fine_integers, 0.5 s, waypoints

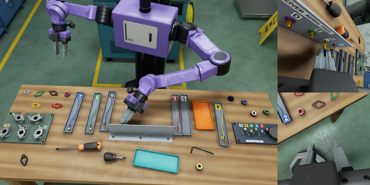R 419 -330 153, 37 0 -93, 0 -100 0, 38. L 623 98 41, 77 -31 -55, 22 -69 69, 3. Base. Camera 1128 357 950, -59 -22 -78, -34 94 0
41915,-33002,15273,30835,-24,5941,3793,62349,9774,4057,22341,6889,9763,291,0,0,0

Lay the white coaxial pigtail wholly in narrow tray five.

41886,-33013,15270,30816,-38,5955,3793,62000,9716,4051,22345,6905,9749,0,2,-1,1
